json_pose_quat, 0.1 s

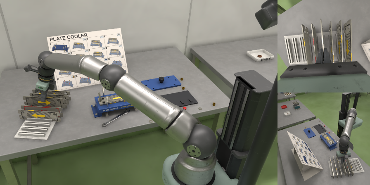R 551 -573 86, 24 -10 -97, -40 -92 0, 2. Camera 461 558 856, -27 -77 -57, -95 32 2
{"arm": {"position": [0.551, -0.573, 0.086], "rotation": [0.027, 0.971, -0.201, 0.128], "gripper": 0.002}}

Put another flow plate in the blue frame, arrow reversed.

{"arm": {"position": [0.544, -0.571, 0.137], "rotation": [0.043, 0.961, -0.229, 0.147], "gripper": 0.000}}
